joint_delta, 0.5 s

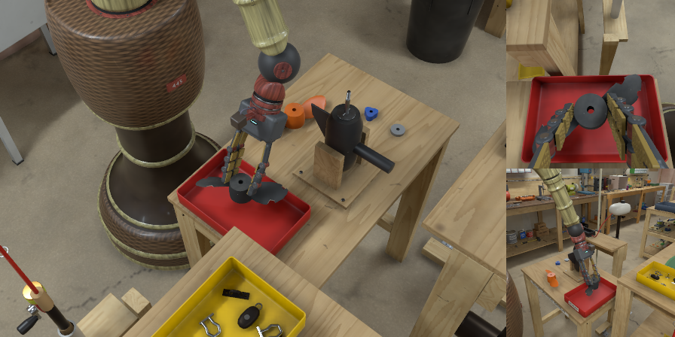R joints -5 19 48 88 -55 36 -45, 561 -90 124, 7 -47 -88, -99 -14 -1, 50. Torso joints 277. Camera 1144 -529 1162, -46 37 -81, 67 74 -4

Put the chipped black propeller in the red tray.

R500514516487479489524491
